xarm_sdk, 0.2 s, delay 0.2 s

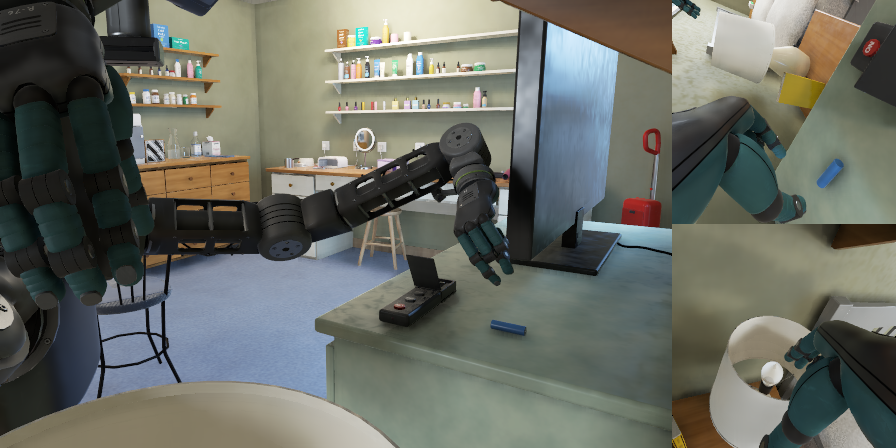R 189 -321 245, 26 0 -97, 1 -100 0, 96, tips 15 -12 123, 21 106 124, 4 106 125, -13 107 122. L 644 28 87, 38 -42 -82, 74 67 -1, 30, tips 15 -16 124, 15 -77 125, 7 -44 74, -10 -40 66. Camera 237 -620 308, 23 95 -20, 97 -24 -1
right.set_servo_cartesian([189.4, -320.5, 245.1, 180.0, -14.8, 0.6])
right.set_gripper_position(850)
right.move_thumb(14.9, -12.0, 123.1)
right.move_index(21.1, 105.6, 124.2)
right.move_middle(3.9, 106.3, 125.3)
right.move_ring(-12.5, 106.7, 121.6)
left.set_servo_cartesian([644.3, 28.0, 87.0, -179.6, 34.5, 132.4])
left.set_gripper_position(262)
left.move_thumb(15.0, -16.0, 124.3)
left.move_index(14.7, -77.3, 125.2)
left.move_middle(6.6, -44.0, 74.5)
left.move_ring(-10.0, -40.4, 66.1)

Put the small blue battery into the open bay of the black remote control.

right.set_servo_cartesian([189.5, -320.5, 245.1, 180.0, -14.8, 0.6])
left.set_servo_cartesian([638.3, 26.6, 52.2, -179.6, 34.5, 131.9])
left.set_gripper_position(178)
left.move_thumb(15.0, -23.0, 124.3)
left.move_index(14.8, -70.1, 125.2)
left.move_ring(-10.0, -40.4, 66.6)
